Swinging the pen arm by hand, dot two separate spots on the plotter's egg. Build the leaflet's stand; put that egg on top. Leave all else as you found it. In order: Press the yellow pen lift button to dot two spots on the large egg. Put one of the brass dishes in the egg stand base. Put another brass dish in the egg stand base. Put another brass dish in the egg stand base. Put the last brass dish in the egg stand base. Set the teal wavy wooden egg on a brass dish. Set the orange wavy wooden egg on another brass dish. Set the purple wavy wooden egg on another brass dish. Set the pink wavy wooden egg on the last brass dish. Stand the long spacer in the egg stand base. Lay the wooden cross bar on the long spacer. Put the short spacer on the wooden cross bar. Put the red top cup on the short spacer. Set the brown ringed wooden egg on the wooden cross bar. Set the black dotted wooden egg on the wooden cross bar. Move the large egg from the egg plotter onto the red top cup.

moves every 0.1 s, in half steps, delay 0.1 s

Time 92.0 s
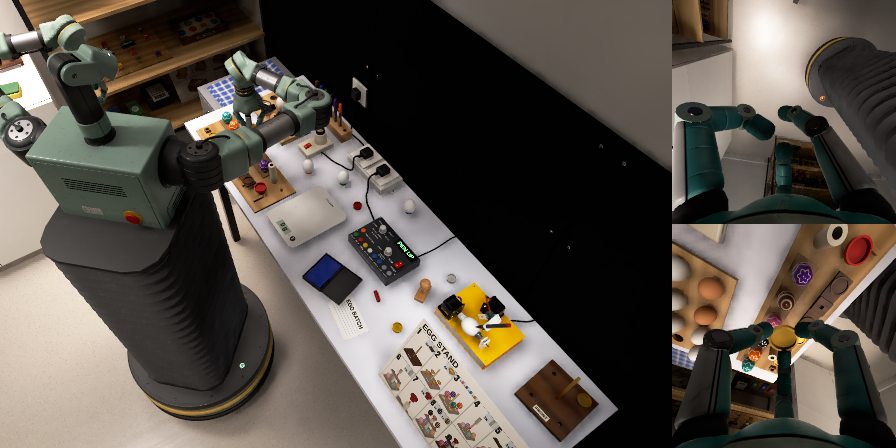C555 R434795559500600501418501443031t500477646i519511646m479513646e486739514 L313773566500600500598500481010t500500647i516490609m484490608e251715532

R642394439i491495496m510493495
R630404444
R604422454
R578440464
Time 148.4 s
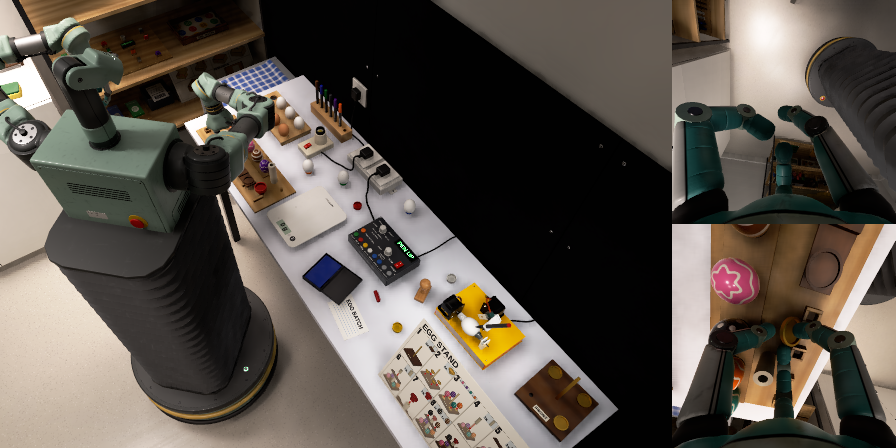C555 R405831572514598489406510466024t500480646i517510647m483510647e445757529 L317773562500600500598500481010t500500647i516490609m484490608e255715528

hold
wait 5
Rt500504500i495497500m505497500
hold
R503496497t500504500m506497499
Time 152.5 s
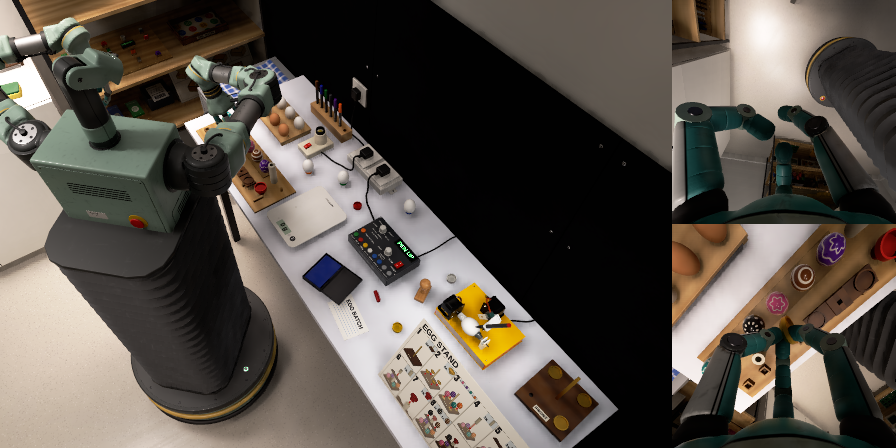C555 R414810571530595490443510419004t500490645i511506647m493502645e450736533 L317773562500600500598500481010t500500647i516490609m484490608e255715528

R542462486476428492500
R542462486476430492500
R537464488478436493500
R533470489482448495500t500502499i492495496m505500498
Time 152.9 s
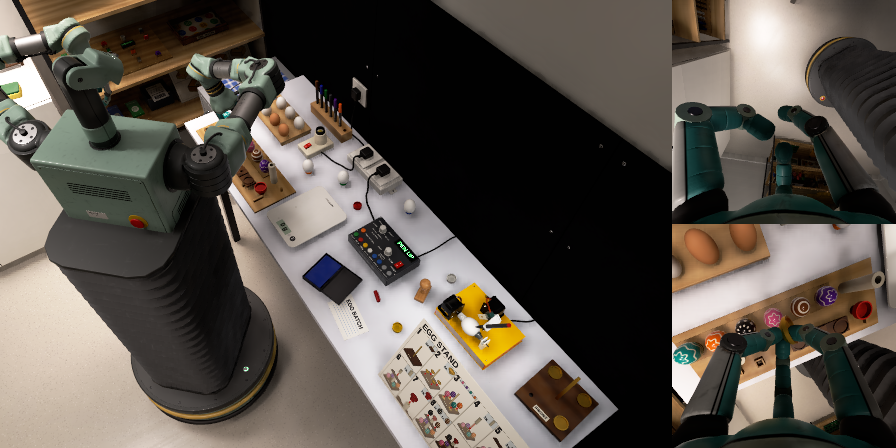C555 R420805569537592492478501403004t500490645i511506647m493502645e452728534 L317773562500600500598500481010t500500647i516490609m483490608e255715528

R522478491487464498500e507484499
hold
hold
R503496497
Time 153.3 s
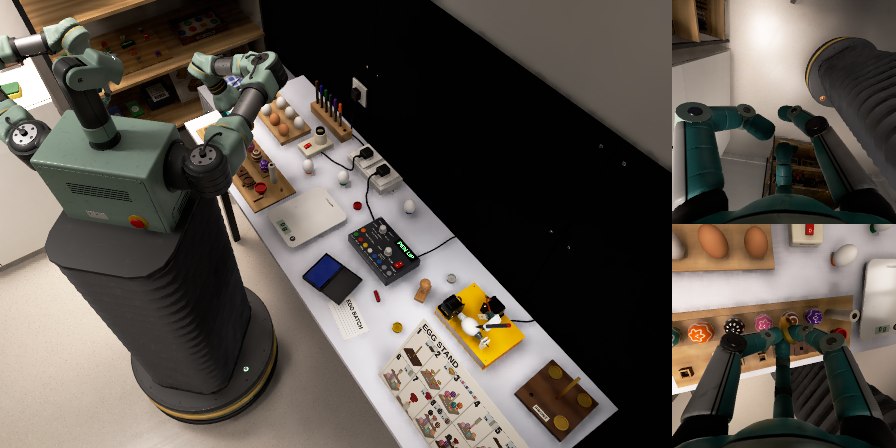C555 R424801568541591494501493400004t500490645i511506647m493502645e455724533 L317773562500600500598500481010t500500647i516490609m484490608e255715528

hold
hold
B498498500
B492492500
B483483500
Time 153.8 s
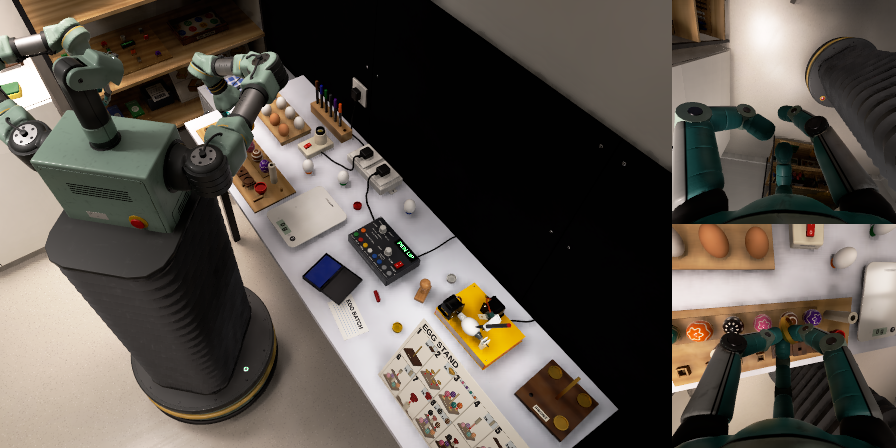C555 R425801568541591494502492400004t500490645i511506647m493502645e455724533 L317773562501600500598499481010t500500647i516490609m484490608e255715528

B473475500
B465467500
B459461500
B455456500
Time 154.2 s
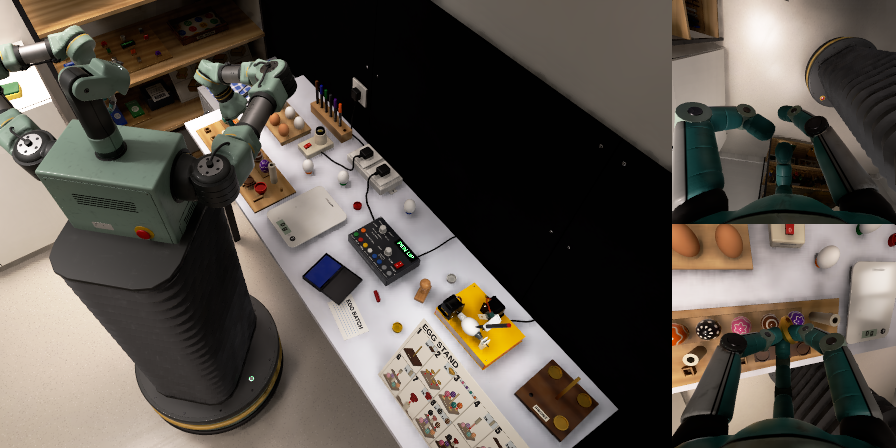C555 R432801556541591494502492400004t500490645i511506647m493502645e464723521 L324773551501600500598499481010t500500647i516490609m484490608e263714516

B452454500
B452454500
B453456500
B457459500
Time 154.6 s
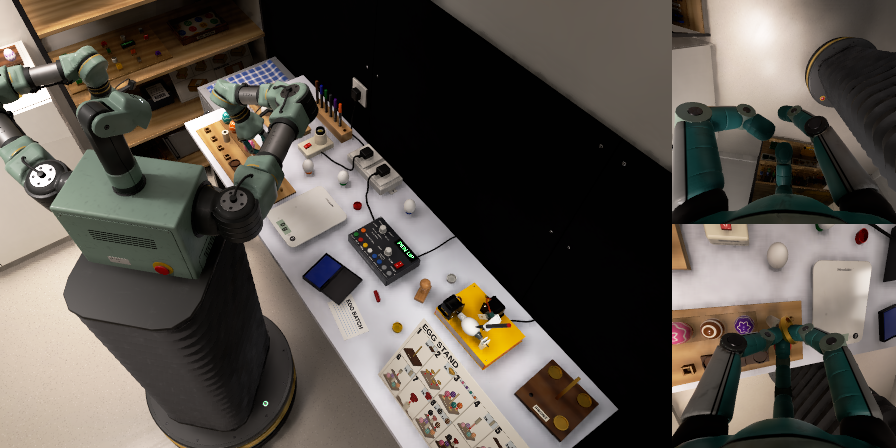C555 R447801533541591494502493400004t500490645i511506647m493502645e478724498 L340773527500600500598500481010t500500647i516490609m483490608e278715494

B462464500
B469471500
Rm505501498 B477478500
B487487500
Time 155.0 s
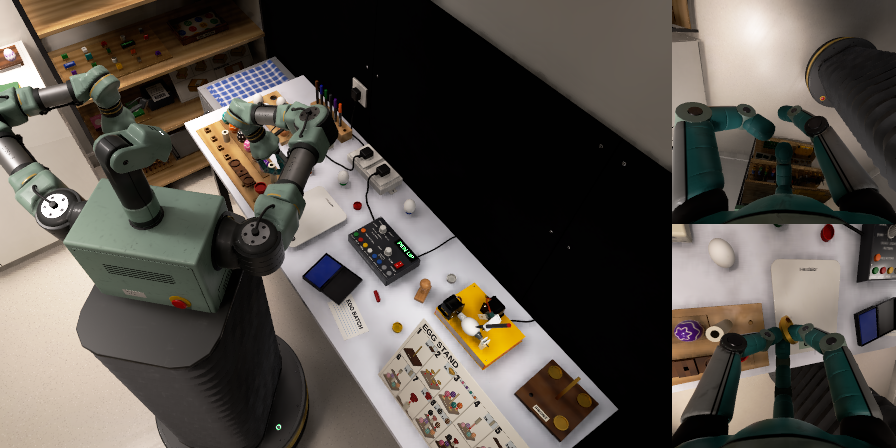C555 R460801514541591494502493400004t500490645i511506647m493502645e489724480 L352772508500600500598500481010t500500647i516490609m483490608e290715475

hold
Rm504499498
hold
hold
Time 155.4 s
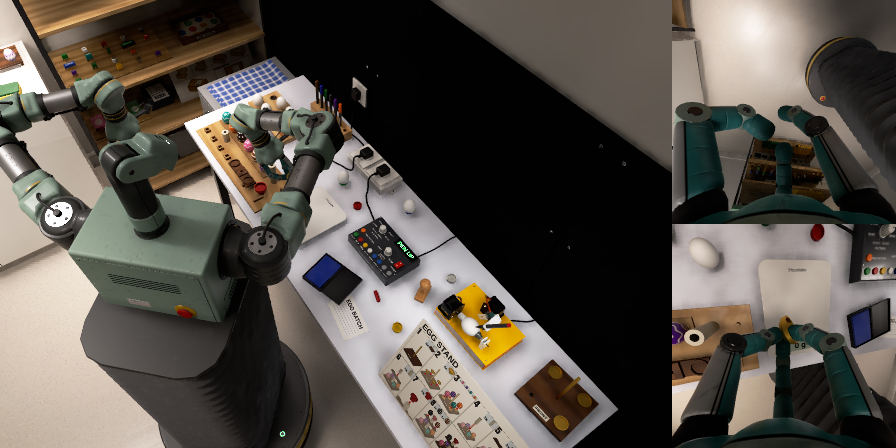C555 R462801511541591494502492400004t500490645i511506647m493502645e492724476 L355773505500600500598500481010t500500647i516490609m484490608e293715471

hold
hold
hold
hold
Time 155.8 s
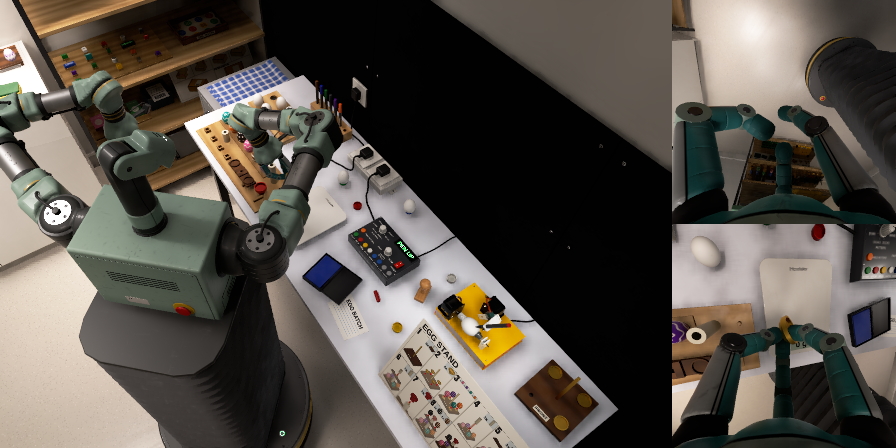C555 R462801511541591494502493400004t500490645i511506647m493502645e492724476 L354773505500600500598500481010t500500647i516490609m484490608e292715471

hold
hold
hold
hold
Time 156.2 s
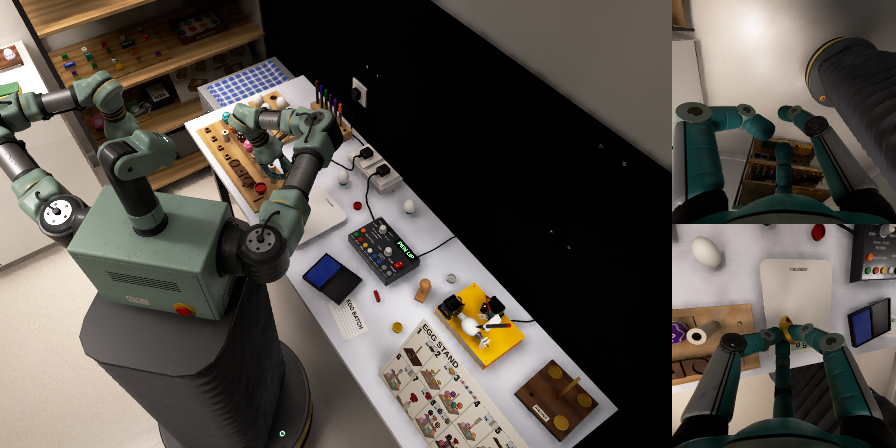C555 R462801511541591494502492400004t500490645i511506647m493502645e492724476 L354773505500600500598500481010t500500647i516490609m484490608e292715471

hold
hold
R512510495499500499500
R523524493497500494500
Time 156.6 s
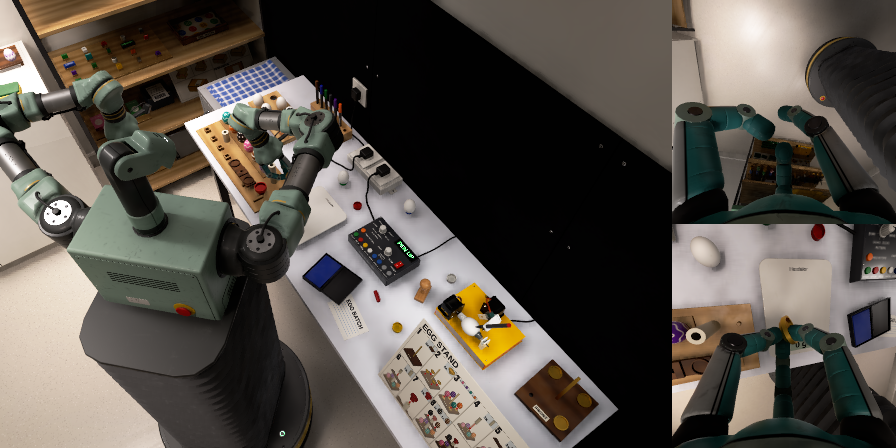C555 R462801511541591494502493400004t500490645i511506647m493502645e492724476 L354773505500600500598500481010t500500647i516490609m484490608e292715471

R542546486495500491500
R555562483492498488500
R566572480491498487500
R569578481492498485500
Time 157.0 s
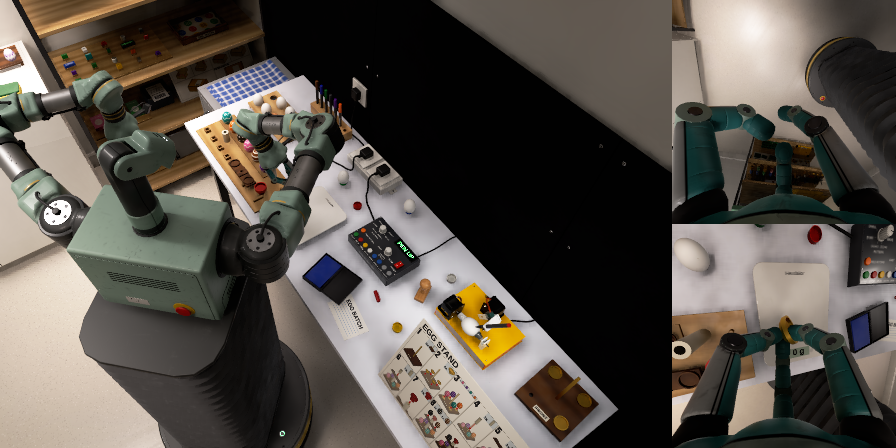C555 R467807510544589492502490401004t500490645i511506647m493502645e493727475 L354773505500600500598500481010t500500647i516490609m483490608e292715471

R569580481492498485500
R565578482492498485500
R550570484
R535560487496500493500
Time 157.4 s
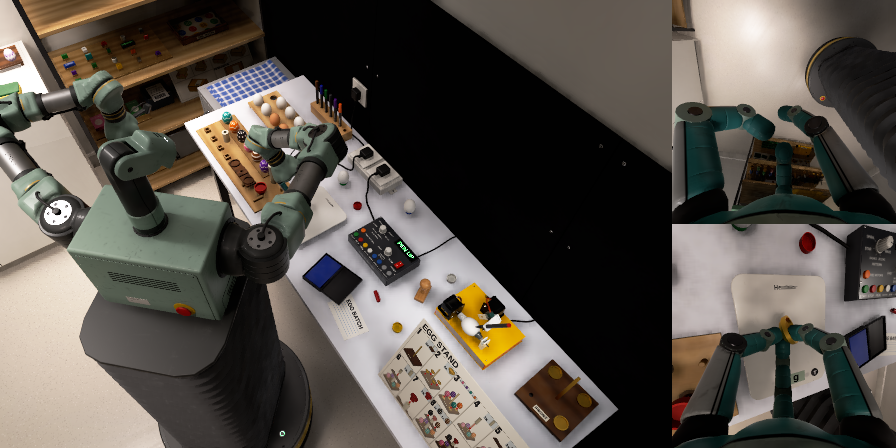C555 R477819507551585488502485401004t500490645i511506647m493502645e495734475 L354773505500600500598500481010t500500647i516490609m484490608e292715471

R520548492
R509536495
R503522497
hold
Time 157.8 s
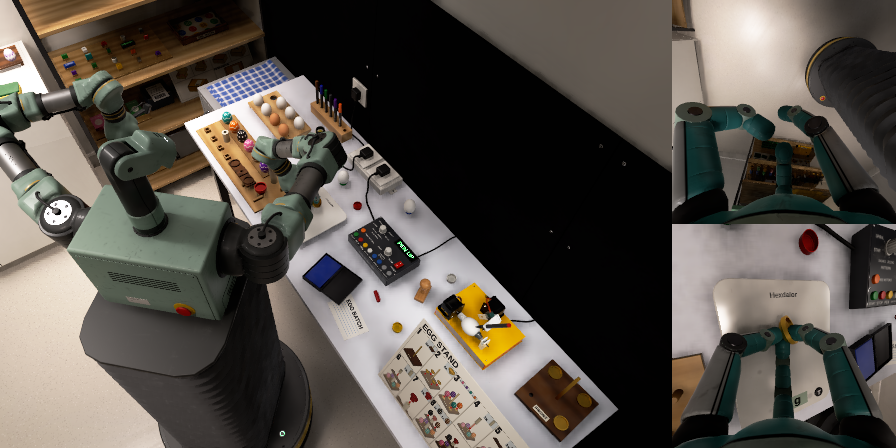C555 R482828506554583487501483401004t500490645i511506647m493502645e494740474 L354773505500600500598500481010t500500647i516490609m484490608e292715471

Rm505500498
hold
hold
Ri494497497m504500498
Rt500501500i498499499m501500500
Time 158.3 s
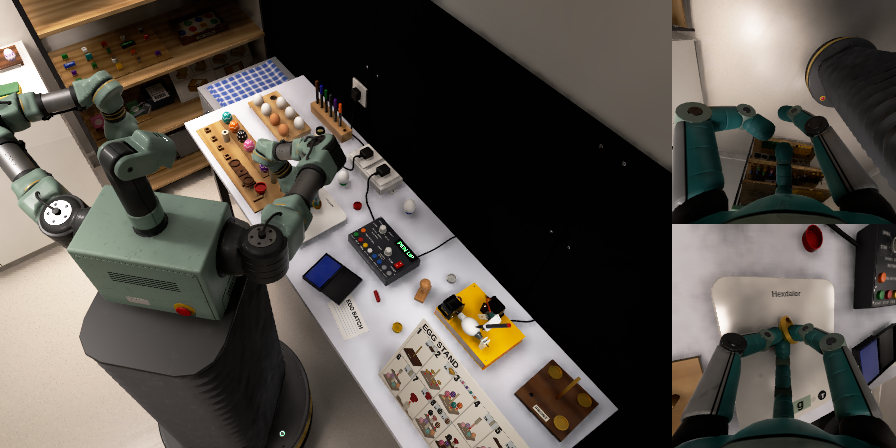C555 R481829506554583487501483401004t500490645i511506647m493502645e494742474 L354773505500600500598500481010t500500647i516490609m484490608e292715471

Rt500499500i501500500m499500500
Rt500498500i502501500m498501500
Rt500496500i503501500m497502500
R503498497t500495500i503502499m496503500
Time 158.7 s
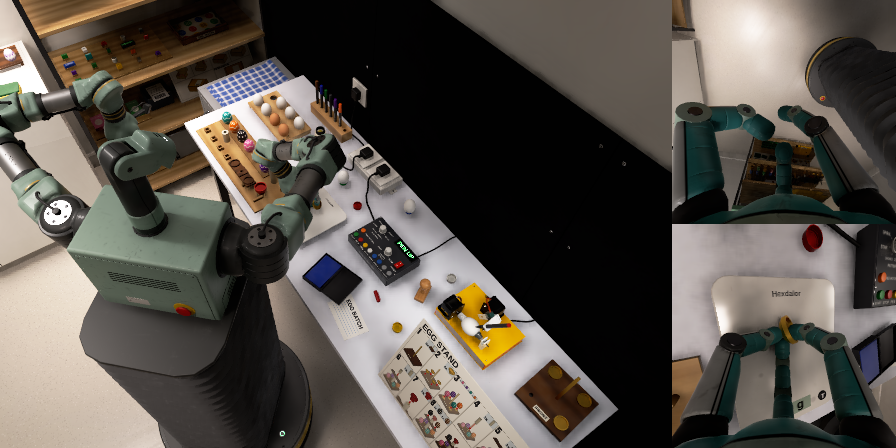C555 R481829506554583487501483401007t500489645i513507647m492502645e494742474 L354773505500600500598500481010t500500647i516490609m484490608e292715471

Rt500492501i506504500m492506501
Rt500493501i504503500m492506502
hold
Ri501501500m496503501
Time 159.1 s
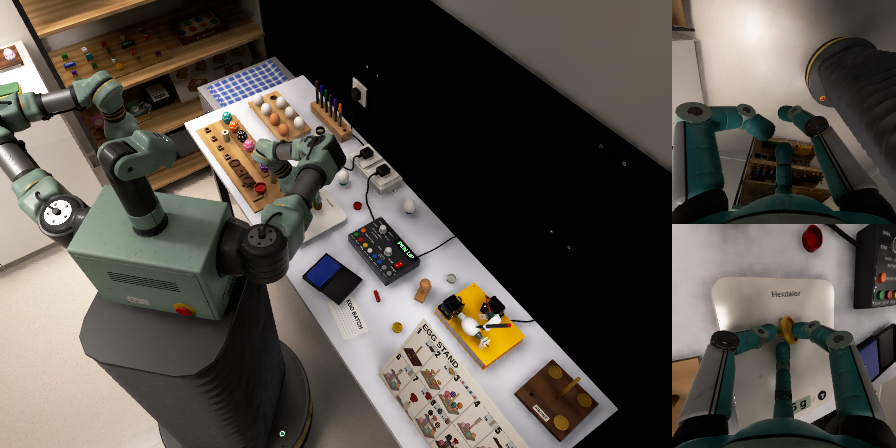C555 R482829506554583487501483401021t500481646i518510647m485507646e494742474 L354773505500600500598500481010t500500647i516490609m484490608e292715471

R500494497
R494482500
R489464499
R483448502
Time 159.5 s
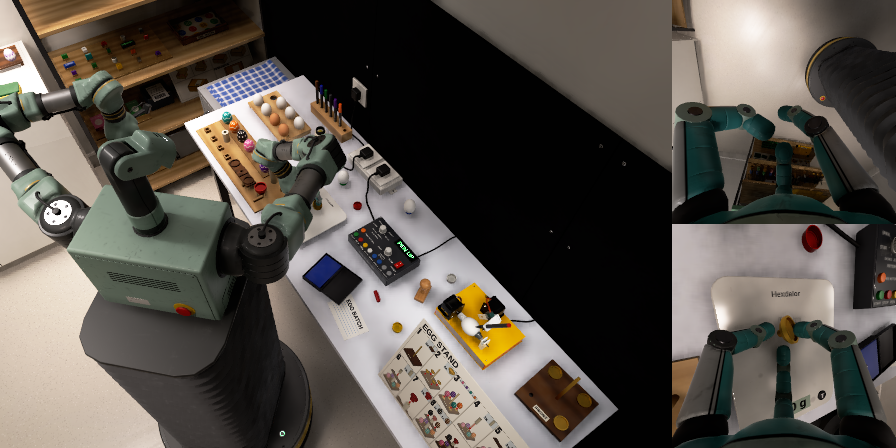C555 R481829506554583487501483401026t500479646i519510647m481510647e494741474 L354773505500600500598500481010t500500647i516490609m484490608e292715471

R483438502
R483436502
R487440501
R492456500
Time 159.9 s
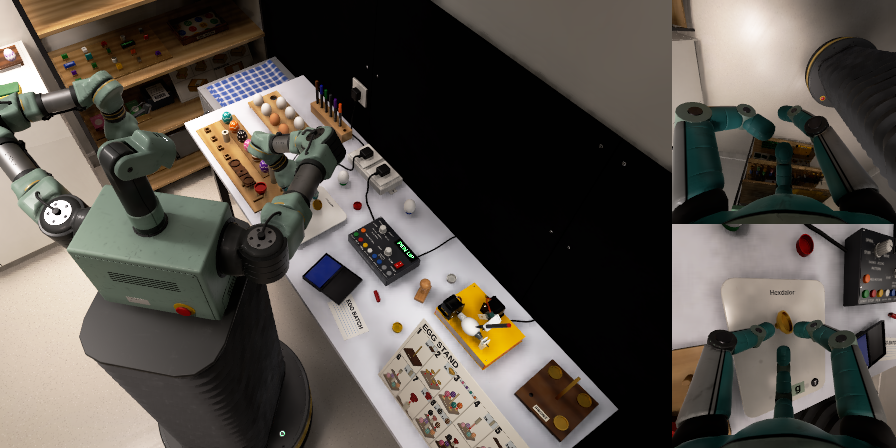C555 R479821507554583487501484401026t500479646i519510647m481510647e493735475 L354773505500600500598500481010t500500647i516490609m484490608e292715471

hold
hold
hold
hold
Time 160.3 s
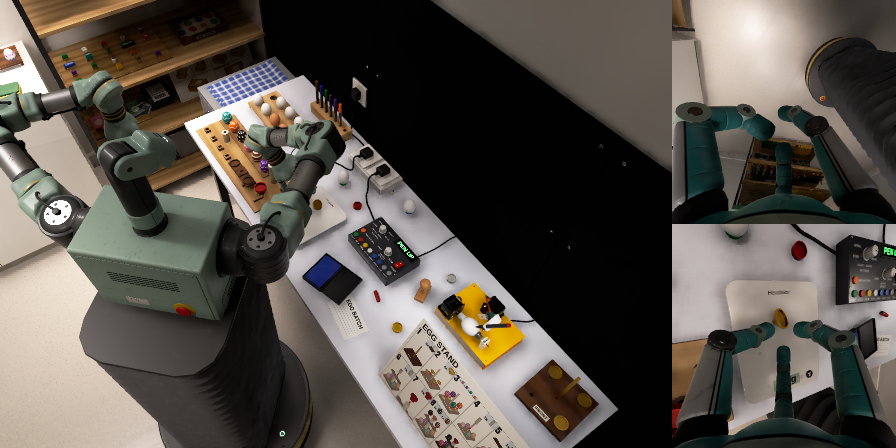C555 R478816507554583487501484401026t500479646i519510647m481510647e493731475 L354773505500600500598500481010t500500647i516490609m484490608e292715471

R509498495502486511500t500496500i503502500m497503500
R516500491504472526500t500488500i510506500m491506500
R525500486509456540500
R531502483512448549500
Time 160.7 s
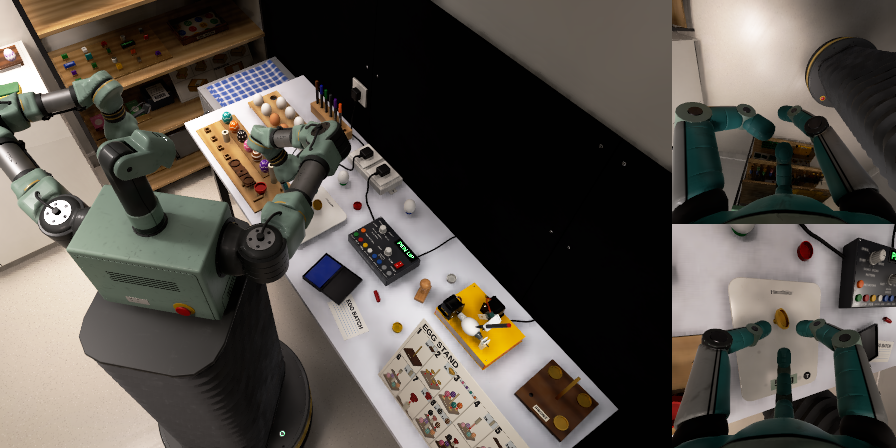C555 R478816507549587492510485402039t500472646i524513647m477514647e497731474 L354773505501600500598499481010t500500647i516490609m484490608e292715471

R532502482516444553500t500498500
R532504482520442555500
R532504482524442556500
R532504482527442556500
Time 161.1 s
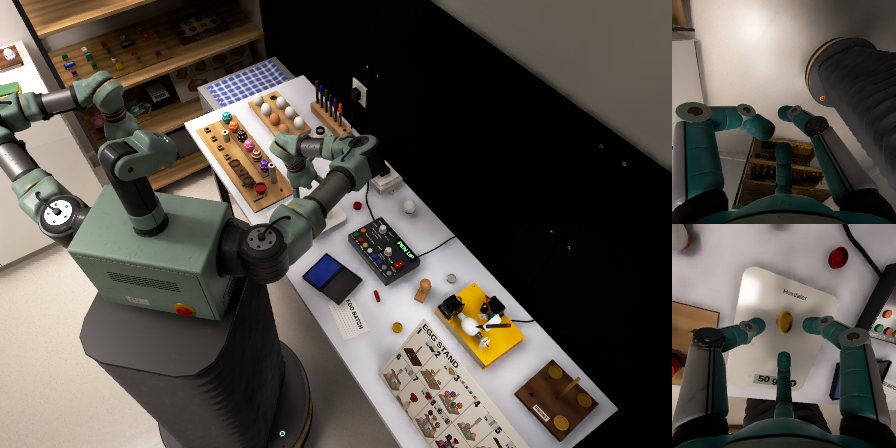C555 R482817505523597510541499409049t500468646i528516647m472516647e518731463 L354773505500600500598500481010t500500647i516490609m484490608e292715471

R532504482528444558500
R533504483530446557500
R533506483531448558500
R535506485534450558500
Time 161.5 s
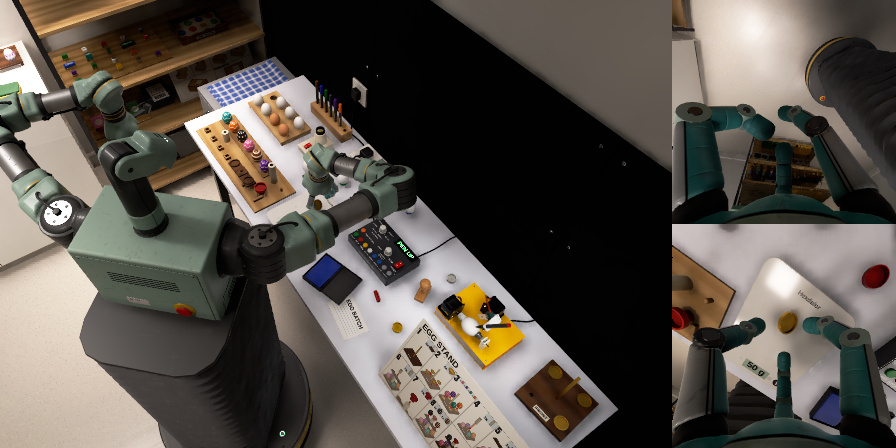C555 R486819503488596525562527426049t500468646i529516647m472516647e537737443 L354773505500600500598500481010t500500647i516490609m484490608e292715471

R535506487536456554500
R533506489536462551500
R530510491533468545500
R524518494531474540500
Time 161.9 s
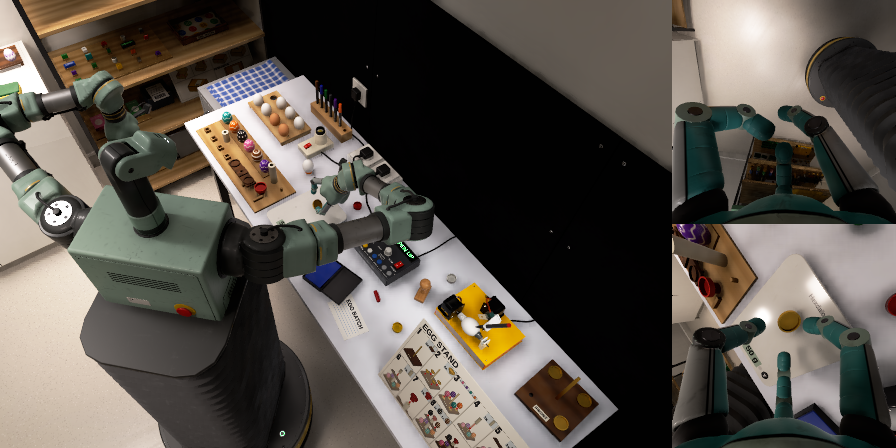C555 R490820501454583533565556449049t500468646i529516647m472516647e546742425 L355773505500600500598500481010t500500647i516490609m484490608e292715471

R519520497524480529500
R511516498516488518500
hold
hold
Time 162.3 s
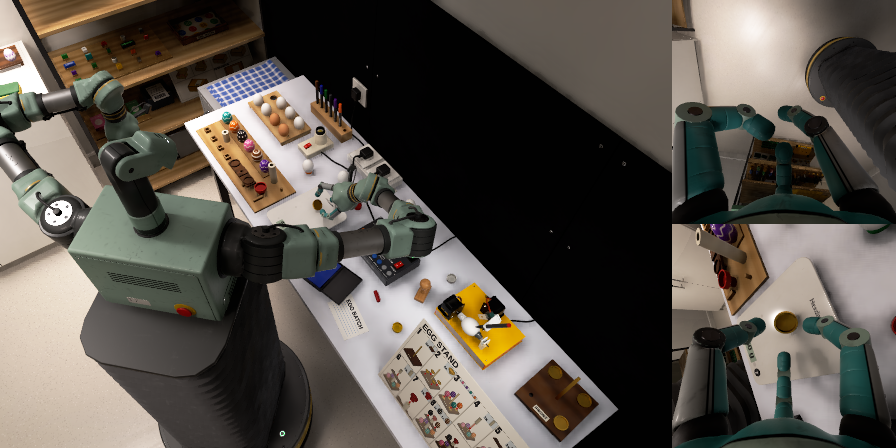C555 R492822501439571536560571463049t500468646i529516647m472516647e547750418 L355773505500600500598500481010t500500647i516490609m484490608e292715471

R497498497
hold
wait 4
R496496498
hold
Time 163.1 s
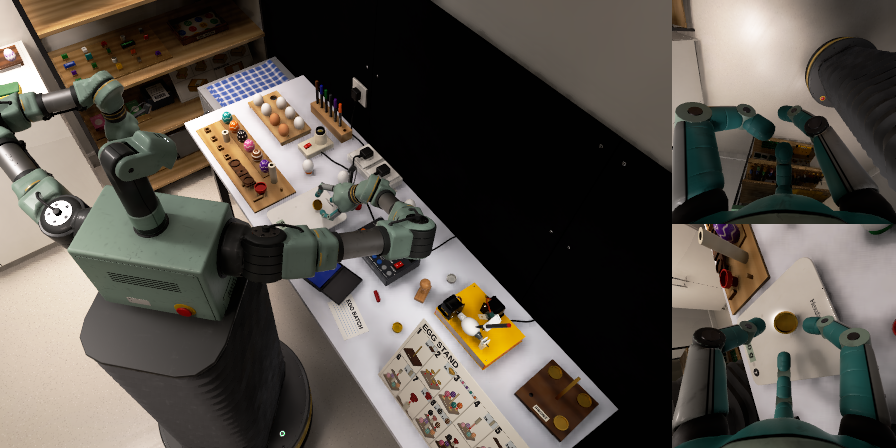C555 R492823501438570537560572464049t500468646i529516647m472516647e547751418 L355773505500600500598500481010t500500647i516490609m484490608e292715471

hold
R499498499
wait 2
R490508504501500501500
R481516509501498501500
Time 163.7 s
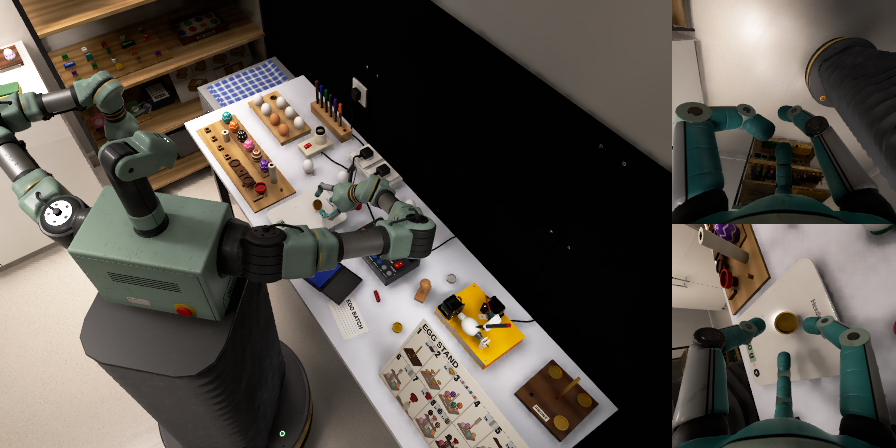C555 R492823501438570537560572464049t500468646i529516647m472516647e547751418 L355773505500600500598500481010t500500647i516490609m484490608e292715471

R472524514
R471526516
R472526514
R475524512
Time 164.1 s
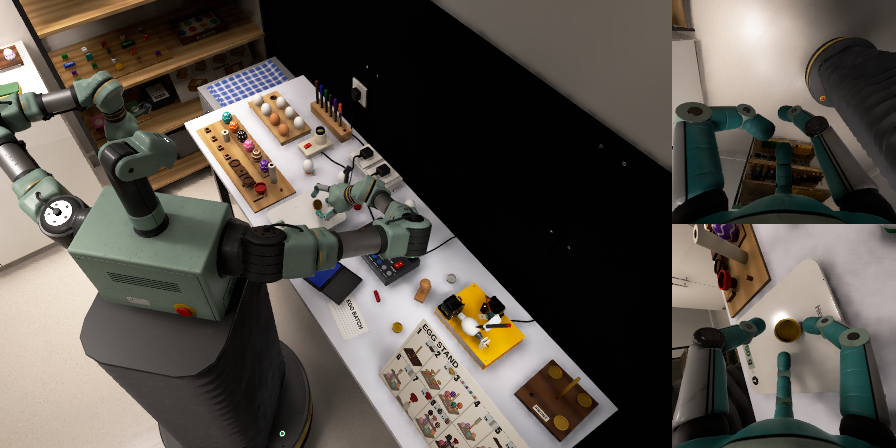C555 R488826503438569537559572465049t500468646i529516647m472516647e545754421 L355773505500600500598500481010t500500647i516490609m484490608e292715471

R483518508
hold
hold
R496500498i500501500
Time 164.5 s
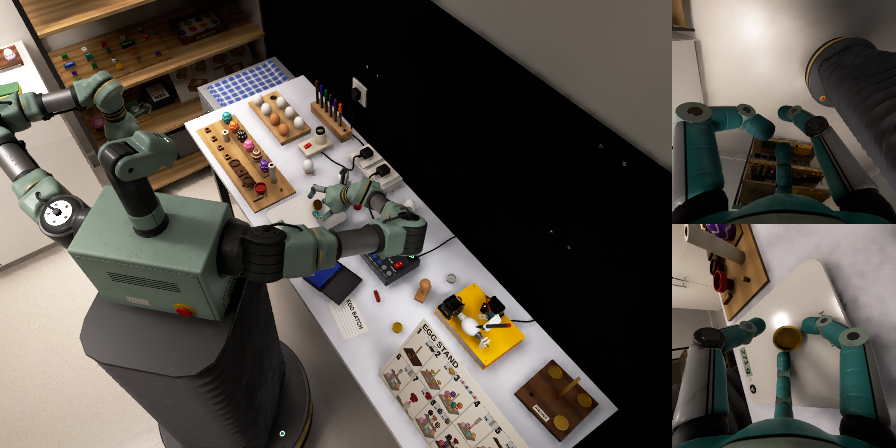C555 R486829504438569537560572465048t500468646i528515646m472515646e543756423 L355773505500600500598500481010t500500647i516490609m484490608e292715471

hold
Ri500502500m499502500
Rt500504500i496499500m503499500
Rt500505500m504499500
